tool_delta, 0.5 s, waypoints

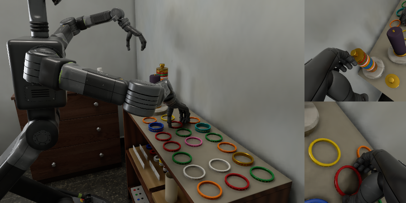R 110 456 977, -1 100 1, 76 0 65, 66, tips 15 6 124, 21 87 125, 4 87 125, -13 89 122, -28 90 109. L -103 144 1360, 0 100 0, -98 0 18, 67, tips 15 -6 124, 21 -88 125, 4 -88 125, -13 -88 121, -27 -90 108. Base. Camera 475, 0 34 94, 100 1 0

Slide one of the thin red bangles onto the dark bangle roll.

R500500505500500500486t501512500i500493500m500498500r500494500l500496500 L500500500500500500501t500500500i500500500m500500500r500500500l500500500 B500500500
